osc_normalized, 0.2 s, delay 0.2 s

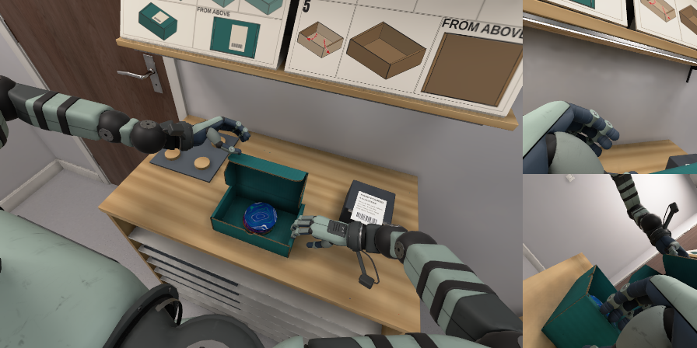R 400 -246 64, 1 52 -86, -1 86 52, 36, tips 12 15 105, 18 64 105, 3 65 105, -10 65 102. L 492 -44 235, 9 -90 -43, -99 -1 -17, 36, tips 13 -15 104, 17 -64 105, 4 -64 105, -10 -64 102. Base. Camera 80 -249 645, 62 23 -75, 37 -93 2

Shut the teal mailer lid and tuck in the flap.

[0.000, 0.000, 0.000, 0.000, 0.000, 0.000, 0.48, 0.000, 0.000, 0.000, 0.000, 0.000, 0.000, 0.000, 0.000, 0.000, 0.000, 0.000, 0.000, -0.055, -0.003, -0.097, -0.002, 0.120, 0.000, 0.10, 0.000, 0.000, 0.000, 0.000, 0.000, 0.000, 0.000, 0.000, 0.000, 0.000, 0.000, 0.000, 0.000, 0.000, 0.000]
